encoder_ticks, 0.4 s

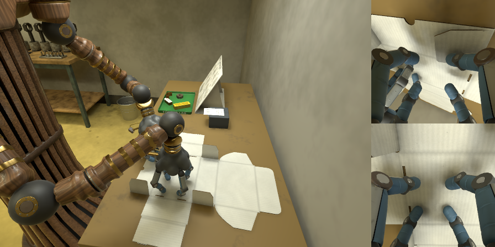R joints 28 44 -68 93 42 -109 3, 669 -79 21, -2 -2 -100, 71 71 -3, 66, tips 0 -44 178, 43 0 178, 0 42 177, -43 0 178. L joints 66 42 -104 127 35 -75 13, 583 49 51, 40 -40 -82, -58 58 -57, 71, tips 0 45 178, 47 0 179, 0 -46 179, -47 0 179. Torso joints 344. Base. Camera 831 -591 659, -18 82 -55, 98 21 -1
2363,2546,1276,3111,2527,808,2085,66,0,-44,178,43,0,178,0,42,177,-43,0,178,2797,2526,869,3491,2449,1197,2201,71,0,45,178,47,0,179,0,-46,179,-47,0,179,344,0,0,2048

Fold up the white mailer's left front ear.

2364,2548,1273,3112,2528,810,2088,79,0,-48,179,49,0,179,0,50,179,-49,0,179,2753,2549,950,3544,2491,1122,2233,44,0,32,179,31,0,179,0,-32,179,-31,0,179,344,0,0,2048
